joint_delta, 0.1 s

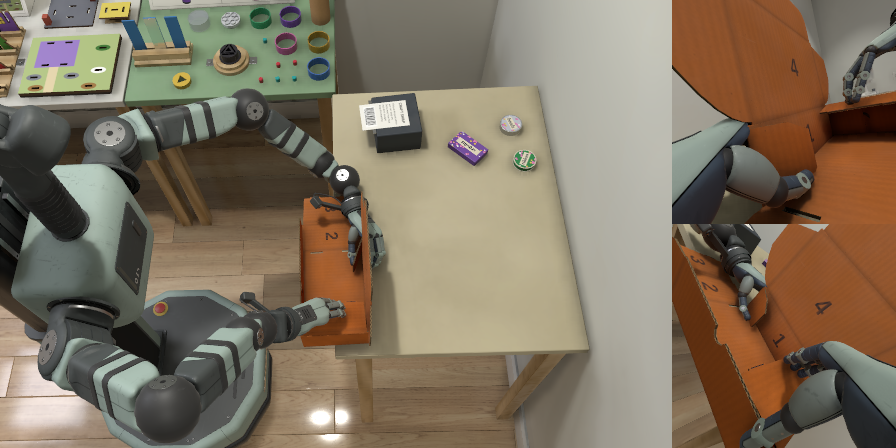R joints 130 29 35 127 17 25 -35, 468 -78 869, 8 13 -99, 88 45 13, 81, tips 13 -7 104, 18 89 104, 3 92 105, -10 90 102. L joints 79 32 45 63 -49 -33 -41, 564 68 816, -14 -81 -57, -69 49 -53, 27, tips 21 -22 103, 17 -62 105, 4 -62 105, -10 -56 102. Torso joints 656. Base. Camera 576 -541 2155, -5 47 -88, 100 -1 -5

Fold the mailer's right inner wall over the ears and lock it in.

R504535478495454439364500t501501500i500500500m500498500r500500500 L494498499494500498496507t492508501i500502500m500500500r500500500 B500500500
